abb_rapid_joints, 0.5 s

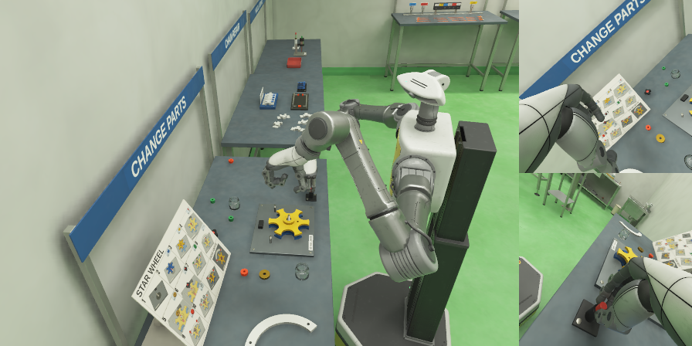R joints 54 55 -62 130 85 -56 -20, 461 -62 56, -1 3 -100, -16 99 3, 5, tips 17 39 134, 25 62 135, 7 59 135, -11 44 65. L joints -1 97 53 117 102 -101 33, 417 508 473, 0 0 -100, -100 0 0, 33, tips 14 -17 124, 16 -84 126, 6 -47 80, -11 -44 71. Torso joints 733. Base. Camera 185 1274 1070, 30 -77 -56, -94 -34 -5
T_ROB_R: MoveAbsJ [54.3,54.5,-62.5,129.9,84.7,-56.3,-19.6], vmax, fine, tool0;
T_ROB_R: g_MoveTo 5.3;
T_ROB_R: Set_thumb [16.7,38.9,133.8];
T_ROB_R: Set_index [25.3,62.3,135.3];
T_ROB_R: Set_middle [6.8,58.7,135.0];
T_ROB_R: Set_ring [-10.6,43.6,64.9];
T_ROB_L: MoveAbsJ [-0.7,96.6,53.1,117.1,101.9,-101.0,32.9], vmax, fine, tool0;
T_ROB_L: g_MoveTo 32.8;
T_ROB_L: Set_thumb [13.9,-16.6,124.4];
T_ROB_L: Set_index [16.3,-84.3,125.8];
T_ROB_L: Set_middle [6.4,-46.9,80.3];
T_ROB_L: Set_ring [-10.8,-43.6,71.4];
Set_torso [732.5];
Set_base [0.0,0.0,0.0];

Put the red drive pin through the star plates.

T_ROB_R: MoveAbsJ [57.7,56.0,-60.9,131.6,88.4,-57.2,-17.8], vmax, fine, tool0;
T_ROB_R: g_MoveTo 0.0;
T_ROB_R: Set_thumb [16.7,47.1,131.5];
T_ROB_R: Set_index [24.6,57.2,133.5];
T_ROB_R: Set_middle [6.7,55.7,133.7];
T_ROB_R: Set_ring [-10.6,44.8,60.9];
T_ROB_L: MoveAbsJ [-0.7,96.4,53.1,117.2,101.8,-101.0,32.9], vmax, fine, tool0;
T_ROB_L: g_MoveTo 32.4;
T_ROB_L: Set_thumb [14.4,-16.5,124.3];
T_ROB_L: Set_index [16.2,-84.5,125.9];
T_ROB_L: Set_middle [6.4,-46.9,79.5];
T_ROB_L: Set_ring [-10.8,-43.5,70.8];
Set_base [0.2,0.0,0.0];
